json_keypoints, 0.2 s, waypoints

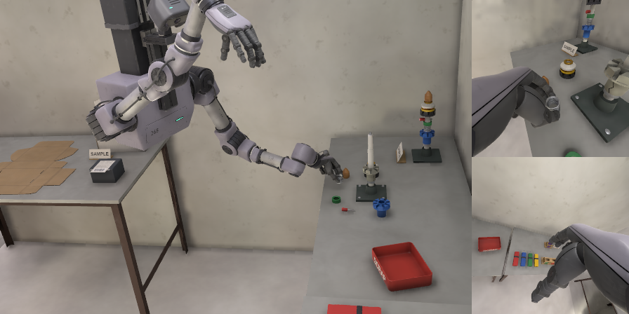R 607 -156 1541, 0 0 -100, 100 0 0, 96, tips 15 -12 123, 26 105 124, 5 106 125, -16 106 122, -40 102 103. L 438 549 801, 49 16 -86, 31 -95 0, 24, tips 15 -27 124, 22 -66 125, 5 -65 125, -12 -42 57, -28 -39 52. Base. Camera 1471 -1135 1912, -62 65 -44, 76 64 -13
{"right": {"points": [607.3, -156.1, 1661.5, 549.2, -156.2, 1541.5, 665.2, -156.2, 1541.5], "thumb": [15.0, -12.0, 123.1], "index": [25.9, 105.4, 124.4], "middle": [5.0, 106.3, 125.3], "ring": [-16.1, 106.2, 121.7], "little": [-39.7, 102.0, 103.2]}, "left": {"points": [378.7, 529.1, 903.2, 444.7, 527.8, 800.6, 430.9, 569.3, 800.6], "thumb": [15.1, -27.1, 124.2], "index": [22.2, -66.4, 125.4], "middle": [5.0, -65.2, 125.1], "ring": [-11.6, -41.8, 57.4], "little": [-27.6, -39.5, 52.0]}, "base": [0.0, 0.0, 0.000]}

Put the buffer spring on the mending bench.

{"right": {"points": [607.4, -156.0, 1661.6, 549.4, -155.9, 1541.6, 665.4, -156.0, 1541.6]}, "left": {"points": [376.2, 529.7, 881.2, 439.9, 534.4, 778.6, 431.3, 562.0, 778.6], "thumb": [16.0, -33.9, 122.6], "index": [22.2, -63.1, 124.8], "middle": [5.0, -63.1, 124.4], "ring": [-11.6, -41.8, 57.3], "little": [-27.6, -39.5, 51.9]}, "base": [0.0, 0.2, 0.000]}
